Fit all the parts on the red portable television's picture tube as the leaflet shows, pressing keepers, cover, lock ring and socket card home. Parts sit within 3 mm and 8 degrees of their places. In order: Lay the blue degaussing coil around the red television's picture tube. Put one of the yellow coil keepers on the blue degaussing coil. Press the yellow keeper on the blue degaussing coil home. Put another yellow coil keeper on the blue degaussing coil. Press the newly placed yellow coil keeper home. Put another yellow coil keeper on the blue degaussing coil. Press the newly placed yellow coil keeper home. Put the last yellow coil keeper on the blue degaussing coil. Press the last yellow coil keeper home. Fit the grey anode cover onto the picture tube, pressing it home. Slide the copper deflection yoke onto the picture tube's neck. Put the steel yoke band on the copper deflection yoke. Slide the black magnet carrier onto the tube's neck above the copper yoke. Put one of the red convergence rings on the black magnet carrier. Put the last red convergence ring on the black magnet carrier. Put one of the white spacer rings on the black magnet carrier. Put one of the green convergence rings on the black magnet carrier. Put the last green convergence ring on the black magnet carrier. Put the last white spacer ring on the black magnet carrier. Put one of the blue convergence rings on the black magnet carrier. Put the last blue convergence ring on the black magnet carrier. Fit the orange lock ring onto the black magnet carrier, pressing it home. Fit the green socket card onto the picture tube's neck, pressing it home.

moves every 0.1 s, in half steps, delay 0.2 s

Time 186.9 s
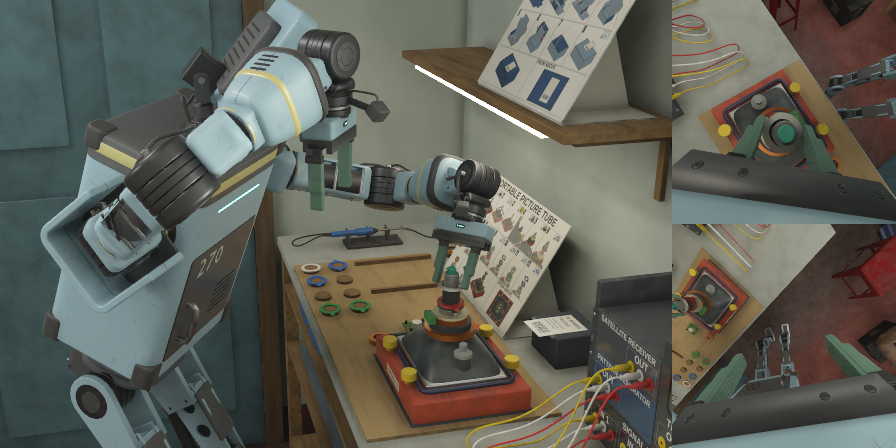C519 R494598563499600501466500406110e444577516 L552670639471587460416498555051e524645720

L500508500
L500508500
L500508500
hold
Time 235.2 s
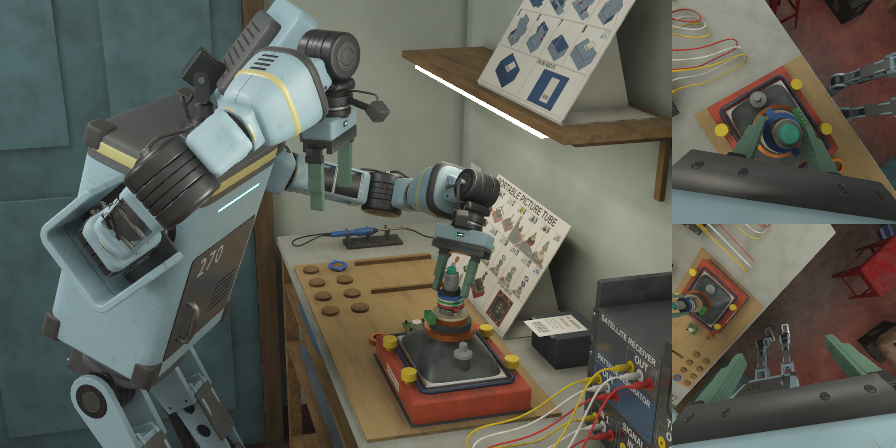C519 R494598563499600500466500406110e443577516 L552675639471587460417498555051e523649720

L500500500500500500515
hold
hold
hold
hold
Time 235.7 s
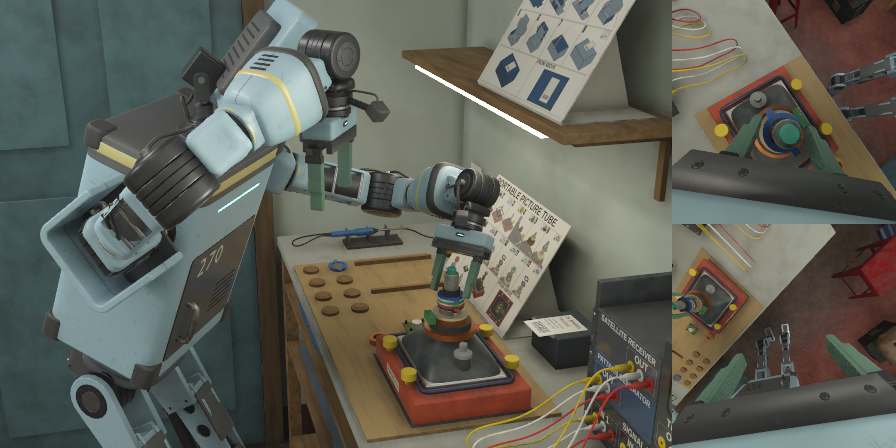C519 R494598563499600500466500406110e443577516 L552675639471587460417498555066e523649720

hold
L505486507
L509470516
L512458525
L510456532
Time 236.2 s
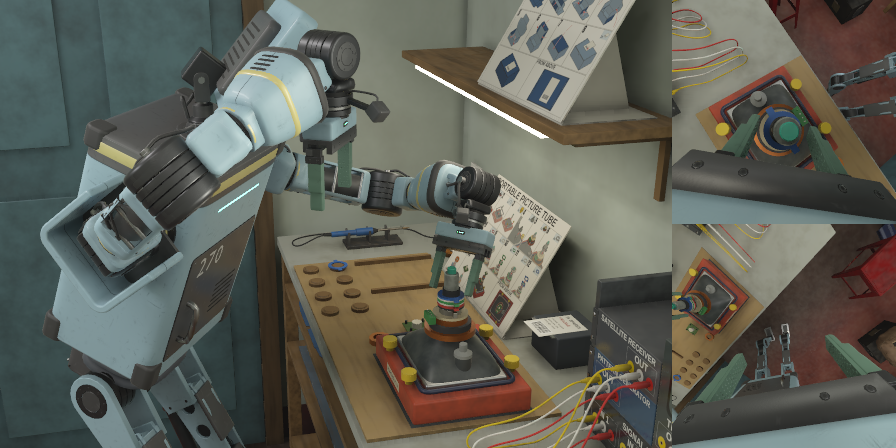C519 R495598563499600501466500406110e443577516 L552672640471587460417498555066e523648720

L503470549
L491490570
L481508588
L479516600500500500503
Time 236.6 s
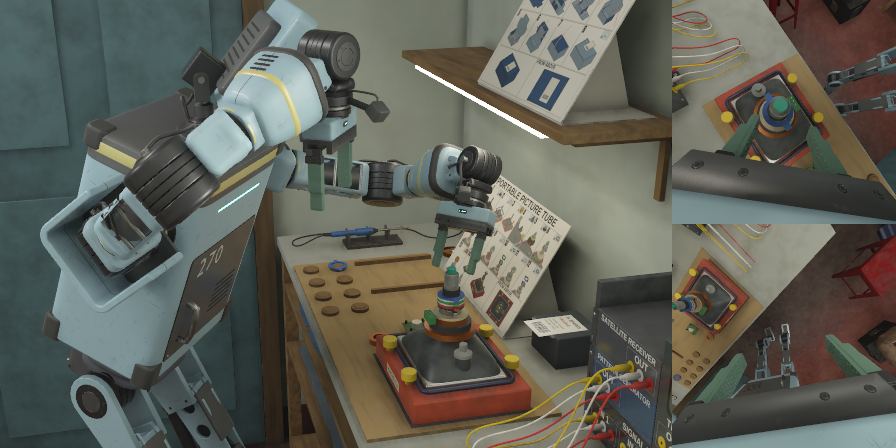C519 R495598563499600501466500406110e443577516 L554665649472587460417498555066e523644725

L476520603
L472524603
L473528601
L471530600
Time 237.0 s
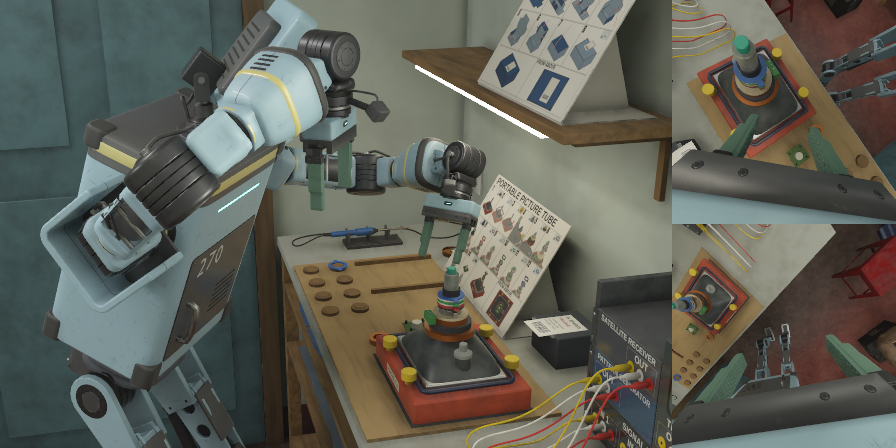C519 R495598563499600501466500406110e443577516 L548668671472587459416499555069e513643743

L469532598
L469534598
L467534598
L465534597
